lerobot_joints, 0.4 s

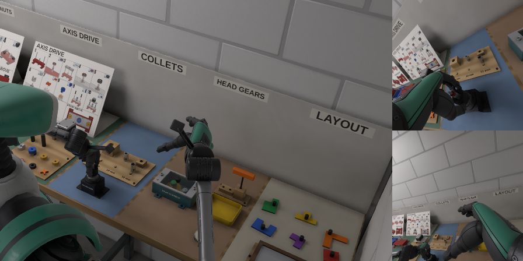R joints 54 57 -33 124 -93 46 -123, 432 -43 483, -4 85 -52, 94 21 27, 96, tips 15 -12 123, 21 106 124, 4 106 125, -13 107 122, -28 104 102. L joints 48 78 -75 121 29 -76 102, 405 363 95, 0 1 -100, -71 -71 -1, 32, tips 16 -23 124, 23 -71 125, 6 -69 125, -9 -40 61, -20 -39 55. Torso joints 394. Base. Camera -179 -760 1148, 57 60 -57, 77 -63 10
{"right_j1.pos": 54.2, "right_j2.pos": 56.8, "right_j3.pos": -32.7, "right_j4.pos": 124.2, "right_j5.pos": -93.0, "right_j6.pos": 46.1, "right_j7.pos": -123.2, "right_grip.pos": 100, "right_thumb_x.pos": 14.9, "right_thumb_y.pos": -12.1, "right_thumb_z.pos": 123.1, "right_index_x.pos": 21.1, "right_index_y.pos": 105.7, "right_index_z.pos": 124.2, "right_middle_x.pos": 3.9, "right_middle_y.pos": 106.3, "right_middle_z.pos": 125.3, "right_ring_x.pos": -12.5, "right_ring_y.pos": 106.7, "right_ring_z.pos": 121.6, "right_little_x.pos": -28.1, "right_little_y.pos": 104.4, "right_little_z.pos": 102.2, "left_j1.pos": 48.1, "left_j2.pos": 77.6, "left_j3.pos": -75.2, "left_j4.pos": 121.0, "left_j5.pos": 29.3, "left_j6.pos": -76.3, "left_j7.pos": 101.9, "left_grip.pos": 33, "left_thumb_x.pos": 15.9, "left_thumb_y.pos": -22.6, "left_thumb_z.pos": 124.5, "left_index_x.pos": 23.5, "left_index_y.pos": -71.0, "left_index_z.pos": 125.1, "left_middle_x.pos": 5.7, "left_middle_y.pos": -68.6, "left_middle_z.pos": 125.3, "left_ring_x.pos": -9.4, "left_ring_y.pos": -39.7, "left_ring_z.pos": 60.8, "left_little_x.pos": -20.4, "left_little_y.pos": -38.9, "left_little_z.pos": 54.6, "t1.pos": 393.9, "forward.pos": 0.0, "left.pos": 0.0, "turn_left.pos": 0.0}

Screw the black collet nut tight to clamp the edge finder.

{"right_j1.pos": 54.1, "right_j2.pos": 57.0, "right_j3.pos": -32.6, "right_j4.pos": 124.3, "right_j5.pos": -92.9, "right_j6.pos": 46.0, "right_j7.pos": -123.2, "right_grip.pos": 100, "right_thumb_x.pos": 14.9, "right_thumb_y.pos": -12.0, "right_thumb_z.pos": 123.1, "right_index_x.pos": 21.1, "right_index_y.pos": 105.6, "right_index_z.pos": 124.2, "right_middle_x.pos": 3.9, "right_middle_y.pos": 106.3, "right_middle_z.pos": 125.3, "right_ring_x.pos": -12.6, "right_ring_y.pos": 106.7, "right_ring_z.pos": 121.6, "right_little_x.pos": -28.1, "right_little_y.pos": 104.4, "right_little_z.pos": 102.2, "left_j1.pos": 46.1, "left_j2.pos": 89.8, "left_j3.pos": -75.7, "left_j4.pos": 118.9, "left_j5.pos": 41.9, "left_j6.pos": -35.5, "left_j7.pos": 52.3, "left_grip.pos": 17, "left_thumb_x.pos": 14.8, "left_thumb_y.pos": -33.1, "left_thumb_z.pos": 122.4, "left_index_x.pos": 22.7, "left_index_y.pos": -64.6, "left_index_z.pos": 124.2, "left_middle_x.pos": 5.7, "left_middle_y.pos": -62.3, "left_middle_z.pos": 123.4, "left_ring_x.pos": -10.3, "left_ring_y.pos": -40.6, "left_ring_z.pos": 57.4, "left_little_x.pos": -20.6, "left_little_y.pos": -39.5, "left_little_z.pos": 52.2, "t1.pos": 393.8, "forward.pos": -0.2, "left.pos": 0.0, "turn_left.pos": 0.0}
